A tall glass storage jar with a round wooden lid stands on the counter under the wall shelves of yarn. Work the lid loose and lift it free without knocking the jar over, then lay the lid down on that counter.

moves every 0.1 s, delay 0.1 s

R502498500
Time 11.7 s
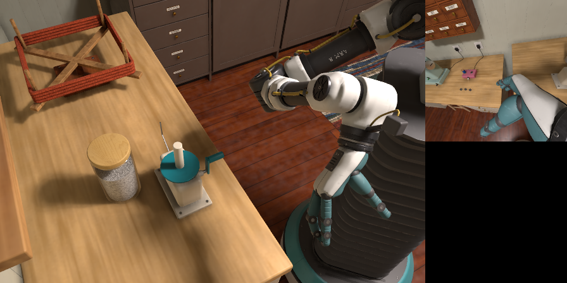C551 R561651323540569440409526469096t515488623i521606624m504606625r487607622l472604602e536656418

Rt500499499i500502499
Rt500492497i500509496m500505498r500503499
R501499499t498485492i500516491m500513492r500510495l499505497
Rt499480487i500522484m500519487r500514491l499511492
Rt500483487i500518487m500518486r500520485l498518484
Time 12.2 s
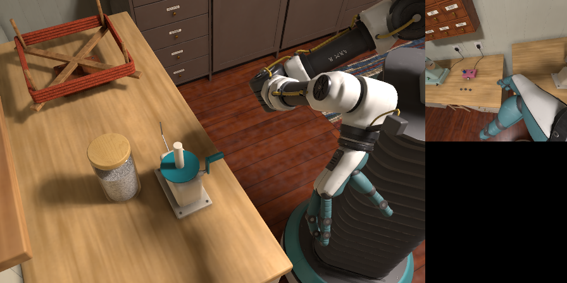C551 R561651323540569440409526469096t515481620i521611622m504611623r487610620l472605602e536656418

Rt499490490i500511489m500513489l499514487
Rt501496494m500506494r500510491
Rt501498498l499505495
Rt501499499m500501500l499503496
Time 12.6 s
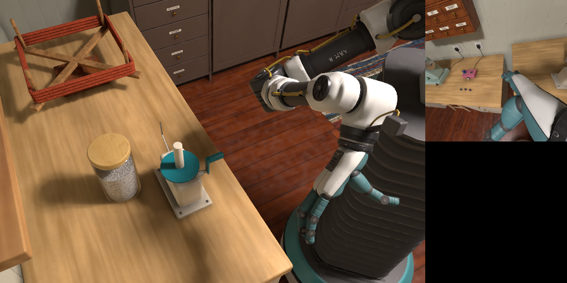C551 R561651323540569440409526469096t514465608i521629609m504629609r487628607l470621588e536656418

R495498503501501501500
R484499509503502503500
R471499514506504504500
R462499517508507505500
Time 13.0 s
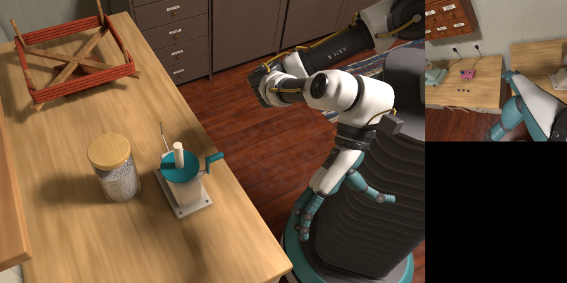C551 R559651324539570441408526470096t515464606i521630607m504631608r487631604l470623585e533652421

R457499518509508505500
R455500518509508505500
R456500516508508506500
R455500515508509506500
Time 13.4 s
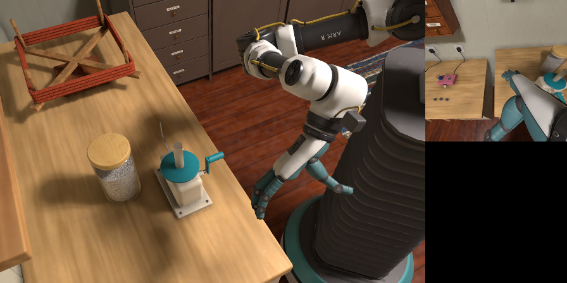C551 R539652333527581447404522484096t515464606i521630607m504631608r487631604l470623585e525636432

R455501515508509506500
R455502515508508505500
R455502515508508505500
R454501515507508506500
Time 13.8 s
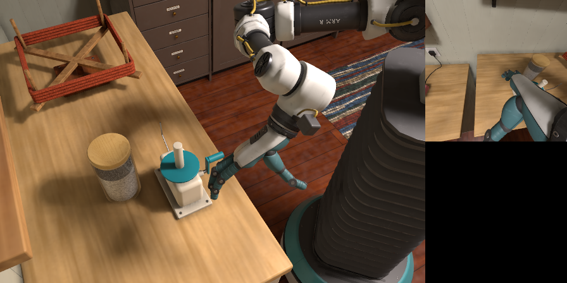C551 R517653340514588455401515499096t515464606i521630607m504631608r487631604l470623585e523622439

R454501516507508506500
R454500517507507505500
R455498517506506505500
R456498518506506505500
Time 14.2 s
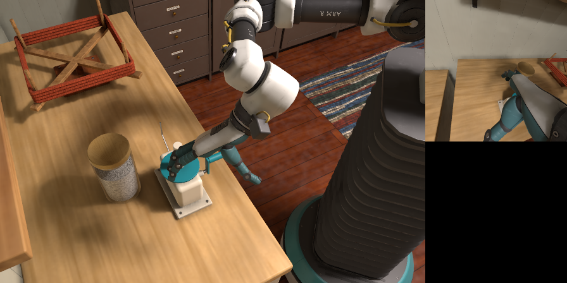C551 R496655347502593463401507511096t515464606i521630607m504631608r487631604l470623585e522614442

R456497519506506505500
R455496519505506504500
R456495520504505504500
R457495522503505503500
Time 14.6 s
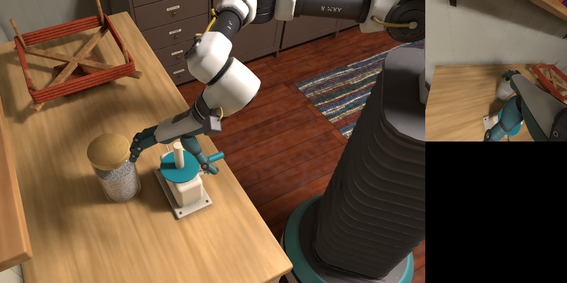C551 R476654356493596472402499520096t515464606i521630607m504631608r487631604l470623585e522610442

R457496524503505503500
R458498525502505502500
R459501526501504502500
R460505528501504501500
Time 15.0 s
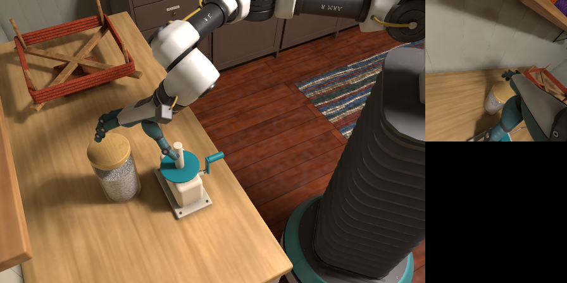C551 R456653366488596476404495526096t515464606i521630607m504631608r487631604l470623585e522608443

R466510526500504499500
R476515520500503498500
R484514514500502499500
R491511509500501499500
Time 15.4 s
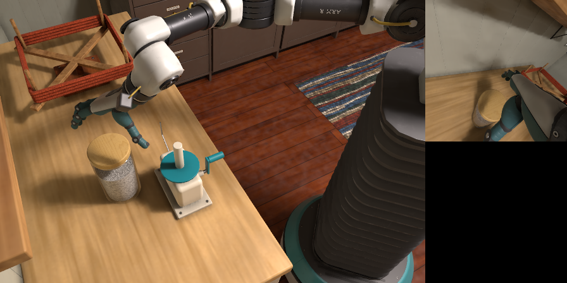C551 R440658377489597477405496531096t515464606i521630607m504631608r487631604l470623585e522614441

R497507505
hold
R502499501
hold
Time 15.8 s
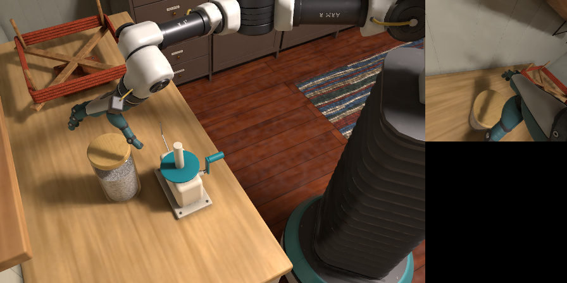C551 R437662379490597477405497532096t515464606i521630607m504631608r487631604l470623585e522617441

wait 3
R503497500
R504496500
hold
hold
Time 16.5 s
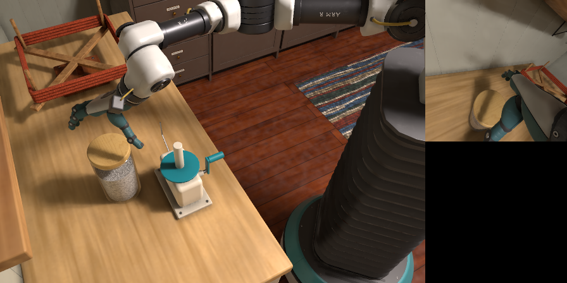C551 R438661379490597477405497532096t515464606i521630607m504631608r487631604l470623585e522616441

hold
R499508501500501500500t500506506i500490508m500490508r500491508l502491509
R496518502t500512510i500487510m500487510r500488510l502489511
R497521501i500487510m500487510r500489509l502488511
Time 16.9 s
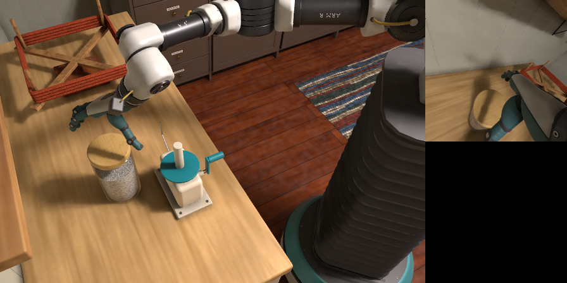C551 R437664380490597477406497533096t515466609i521626611m504626612r487627608l471618591e522617440

R500517500500500500500t500509506i500488508m500488508r500488508l500489508
R501510501t500506504i500488508m500488508r500489508l500485509
R502504501t500504503i500488507m500488506r500489507
Rt500504502i500487504m500487503r500488504l500495503
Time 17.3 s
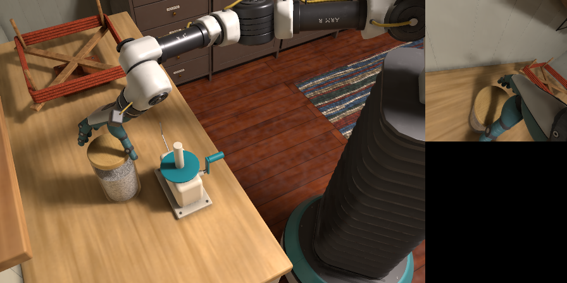C551 R436671380490597477406498533096t515478618i521610622m504611624r487612619l473599605e523622439

Rt500505503i500487503m500487501r500486501
R502498500t500509504i500495500m500495500r500493500
Rt500511505i500503499m500496500r500495500
Rt500512504m500498500r500498500
